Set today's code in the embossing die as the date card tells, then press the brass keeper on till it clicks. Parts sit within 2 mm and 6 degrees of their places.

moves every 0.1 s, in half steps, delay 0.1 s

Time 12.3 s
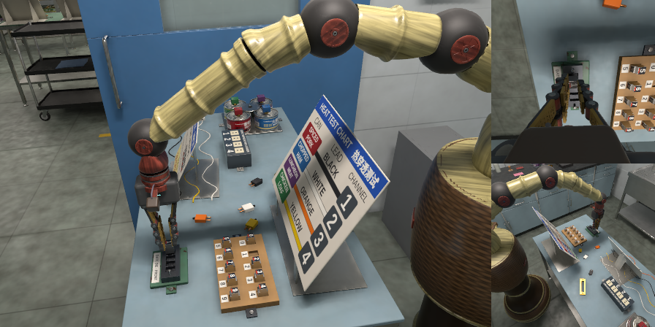C532 R444658422500600500599500514016e536536422

hold
R504496503500498500500
R505498506
R505502506
R504502503
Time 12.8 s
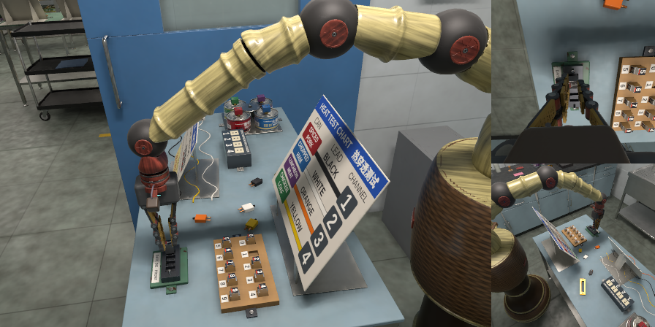C532 R444659423500600500599500515016e536537422

R503502501
R503502501
R503502501
R503502501
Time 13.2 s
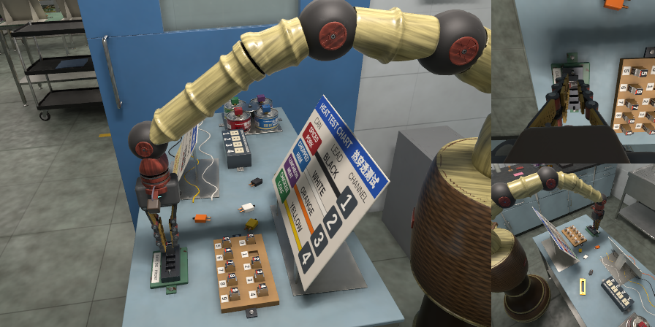C532 R444660423500600500599500515016e536538422

R503502501
R503504501
R503504501
R503504501
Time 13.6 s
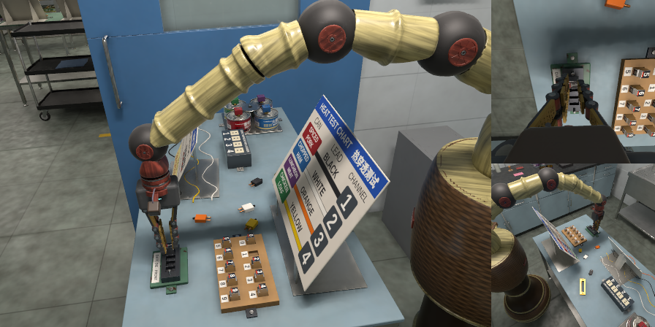C532 R444662423500600500599500515016e536539422

hold
hold
hold
R503498501501500502513
hold
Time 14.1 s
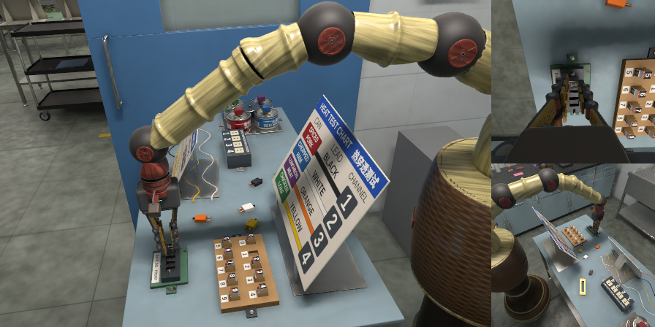C532 R444663423500600500599500515016e535540422

hold
hold
hold
hold
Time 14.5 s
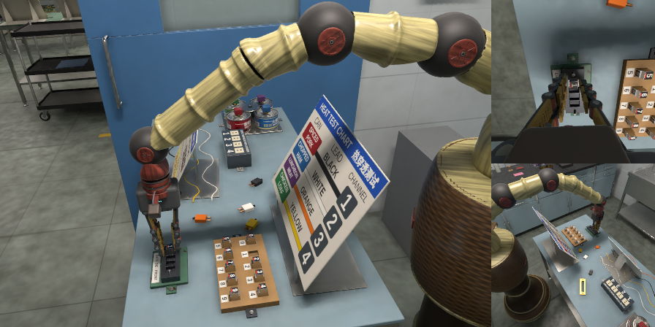C532 R444663423500600500599500515029e535540422

hold
hold
hold
R504482500
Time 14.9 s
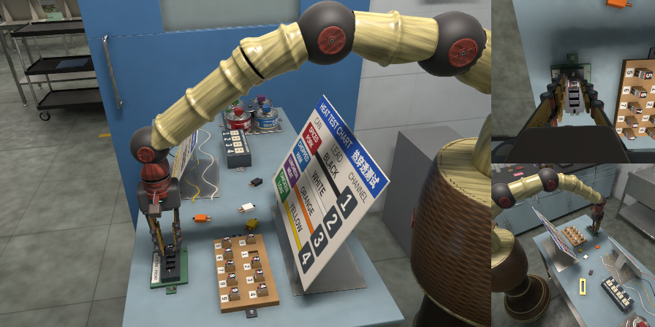C532 R444663423500600500599500515029e536539422

R509466500
R531454505
R561456511
R588470518
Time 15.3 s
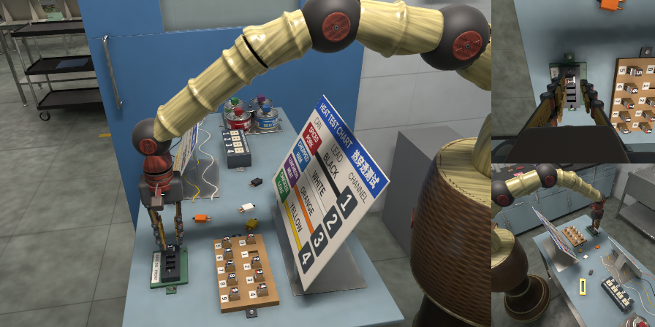C532 R448657424499600500599501515029e537534422

R605484522
R612496523
R611498521
R611498521
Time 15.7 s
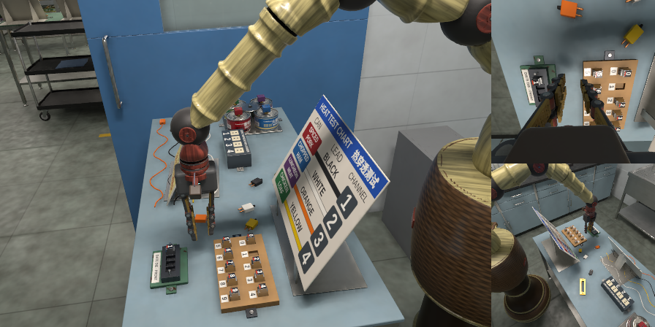C532 R468655428498600500599501515029e546517424

R609498522
R602504521
R593512519499502498500
R563522512
